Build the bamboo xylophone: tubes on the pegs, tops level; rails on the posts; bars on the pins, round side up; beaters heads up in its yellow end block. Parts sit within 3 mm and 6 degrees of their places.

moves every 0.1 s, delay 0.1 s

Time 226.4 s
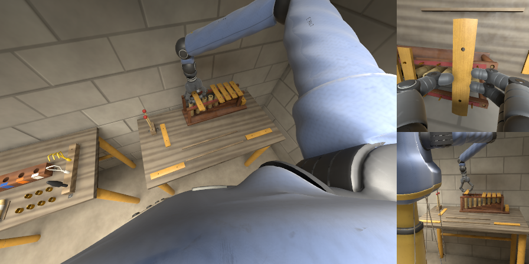C558 R499667424515599506407516466032t500470659i515525659m485525659e577529387 E484558

R538499533
R535500531
R530501527
R524501522e509511499
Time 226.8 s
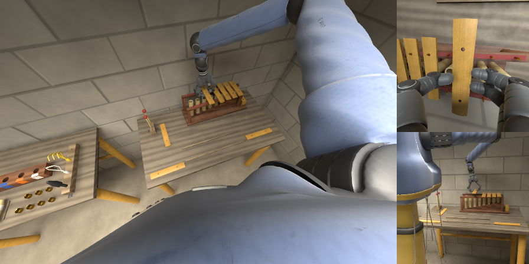C558 R515668438515599506407516466032t500470659i515525659m485525659e585530385 E484558

R516502514
R510504508
R503505503
R500505500
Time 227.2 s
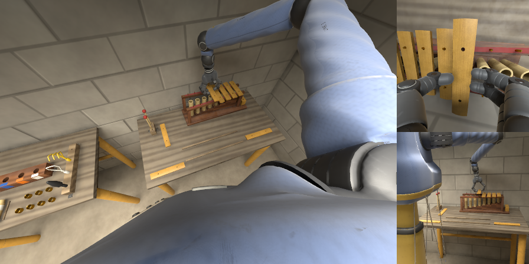C558 R522670444515599506407516466032t500470659i515525659m485525659e587533385 E484558

R499504498
hold
R499500498
hold
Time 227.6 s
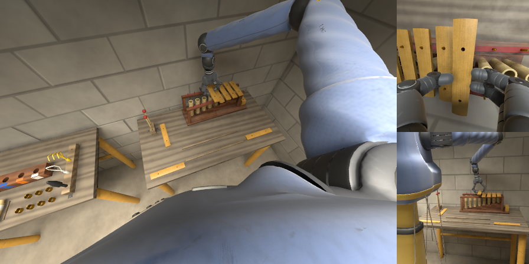C558 R522672444516599506407517466032t500470659i515525659m485525659e587534385 E484558

Ri500493498m500493498
hold
hold
R497499498
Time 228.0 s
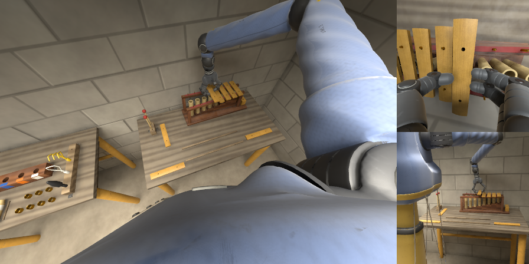C558 R522672444516599506407517466032t500471659i515525659m485525660e587534385 E484558

R495501497
R496502497500501500500
R499501498
R500502499500500500500
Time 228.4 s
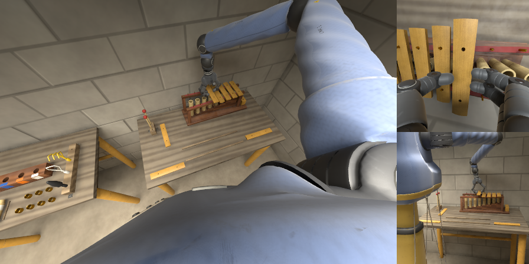C558 R521673444516599506407517467032t500471659i515525660m485525660e586535385 E484558

R500504499
R499508499
R499510499
R499509498
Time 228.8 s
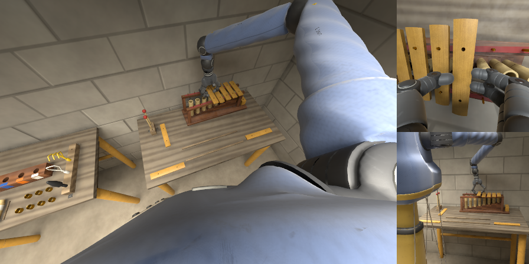C558 R521676444516599506407517466032t500471659i515525659m485525660e585537386 E484558

R499505498
R499501499
hold
hold
